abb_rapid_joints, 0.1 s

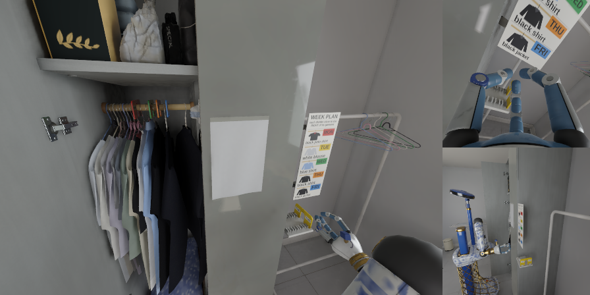R joints 96 35 7 116 103 89 -63, 300 -465 1182, 96 -21 16, -22 -98 2, 15, tips 0 -15 146, 13 7 146, -13 8 146. Torso joints 591. Base. Head -24 19. Camera 25 113 1659, 86 -38 -32, -41 -91 0
MoveAbsJ [95.8,34.8,6.6,116.1,103.1,88.7,-63.2], vmax, fine, tool0;
g_MoveTo 14.6;
Set_thumb [0.0,-15.4,146.2];
Set_index [12.9,7.4,146.2];
Set_middle [-13.5,7.8,146.1];
Set_torso [591.5];
Set_base [0.0,0.0,0.0];
Set_head [-23.9,18.9];

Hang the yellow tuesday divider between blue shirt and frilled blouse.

MoveAbsJ [95.6,43.2,5.5,109.6,102.7,88.8,-64.9], vmax, fine, tool0;
g_MoveTo 14.4;
Set_thumb [0.0,-15.5,146.1];
Set_index [12.3,7.6,146.2];
Set_middle [-13.6,7.8,146.1];
Set_base [-0.1,0.1,0.0];
